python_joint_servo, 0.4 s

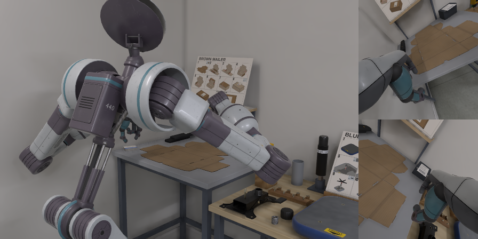R joints 73 33 -51 120 29 -98 58, 686 -65 142, 0 0 -100, 100 0 0, 26, tips 24 26 138, 24 90 139, 8 54 91. L joints 8 40 27 144 45 -91 19, 456 394 127, 0 0 -100, -100 0 0, 33, tips 22 -21 146, 23 -94 145, 8 -54 92. Torso joints 451. Base. Camera -844 -1047 637, 75 63 -21, 65 -76 0
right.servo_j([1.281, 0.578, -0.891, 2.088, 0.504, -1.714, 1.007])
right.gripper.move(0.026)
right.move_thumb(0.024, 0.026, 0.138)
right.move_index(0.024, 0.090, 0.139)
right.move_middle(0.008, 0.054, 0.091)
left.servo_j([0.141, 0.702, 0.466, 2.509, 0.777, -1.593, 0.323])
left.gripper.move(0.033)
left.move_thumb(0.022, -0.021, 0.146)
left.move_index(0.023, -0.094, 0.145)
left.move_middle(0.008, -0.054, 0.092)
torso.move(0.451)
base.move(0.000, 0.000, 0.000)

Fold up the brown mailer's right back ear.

right.servo_j([1.282, 0.574, -0.893, 2.083, 0.503, -1.713, 1.006])
right.gripper.move(0.029)
right.move_thumb(0.024, 0.022, 0.137)
right.move_index(0.024, 0.094, 0.139)
right.move_middle(0.008, 0.054, 0.093)
left.servo_j([0.142, 0.701, 0.466, 2.505, 0.777, -1.589, 0.321])
left.gripper.move(0.038)
left.move_thumb(0.022, -0.018, 0.143)
left.move_index(0.023, -0.098, 0.145)
left.move_middle(0.008, -0.055, 0.093)
base.move(-0.015, 0.003, -0.094)
